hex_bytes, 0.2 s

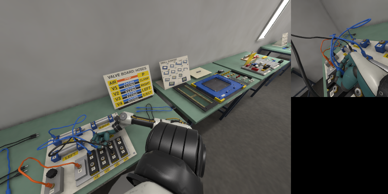R -267 572 224, -23 34 -91, -97 0 25, 1, tips 19 35 106, 18 57 108, 6 45 62, -10 43 55, -22 42 51. Base. Head -64 40. Camera 662, 0 65 76, 100 -1 0

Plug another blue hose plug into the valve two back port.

7B2802812800800800FEE800800800800800800800800800800800800800800800800800800800800
